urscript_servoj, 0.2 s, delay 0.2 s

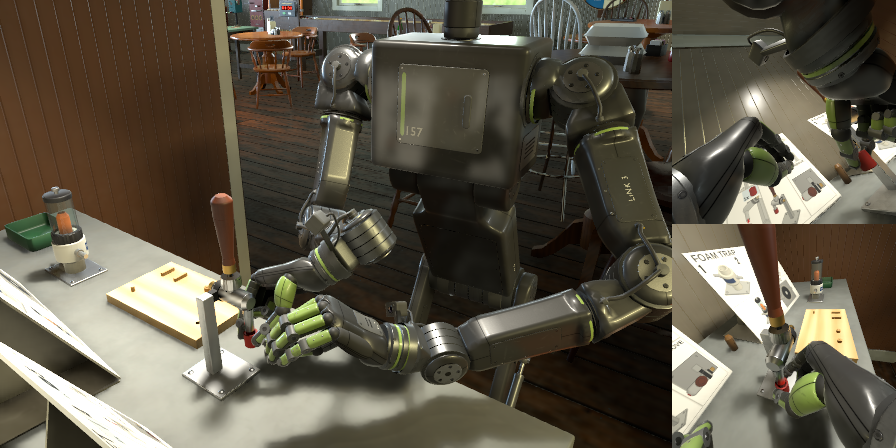R joints 27 -3 -44 96 -43 -113 132, 516 -100 925, 70 -5 -71, -8 -100 0, 5, tips 15 33 123, 15 61 125, 7 45 63, -10 42 56, -22 42 51. L joints 43 31 -73 84 -119 -32 170, 565 -13 970, 65 -69 -32, -22 23 -95, 0, tips 15 -41 124, 21 -51 125, 4 -50 125, -12 -51 122, -28 -53 109. Torso joints 458. Base. Camera 979 357 1393, -76 -50 -42, -54 84 -2
servoj([0.4695, -0.0549, -0.7669, 1.6696, -0.7558, -1.9786, 2.3005]) # right
rq_move(242) # right
set_thumb([0.015, 0.033, 0.123]) # right
set_index([0.015, 0.061, 0.125]) # right
set_middle([0.007, 0.045, 0.063]) # right
set_ring([-0.010, 0.042, 0.056]) # right
set_little([-0.022, 0.042, 0.051]) # right
servoj([0.7511, 0.5424, -1.2809, 1.4704, -2.0719, -0.5562, 2.9668]) # left
rq_move(255) # left
set_thumb([0.015, -0.041, 0.124]) # left
set_index([0.021, -0.051, 0.125]) # left
set_middle([0.004, -0.050, 0.125]) # left
set_ring([-0.012, -0.051, 0.122]) # left
set_little([-0.028, -0.053, 0.109]) # left
set_torso([0.458])
set_base([0.000, 0.000, 0.0000])

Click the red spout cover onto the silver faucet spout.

servoj([0.4843, -0.0289, -0.7981, 1.6765, -0.7342, -1.9936, 2.3279]) # right
rq_move(255) # right
set_thumb([0.019, 0.063, 0.109]) # right
set_index([0.021, 0.030, 0.110]) # right
set_ring([-0.011, 0.043, 0.056]) # right
servoj([0.7510, 0.5428, -1.2802, 1.4716, -2.0712, -0.5553, 2.9662]) # left
set_thumb([0.016, -0.044, 0.123]) # left
set_index([0.021, -0.048, 0.125]) # left
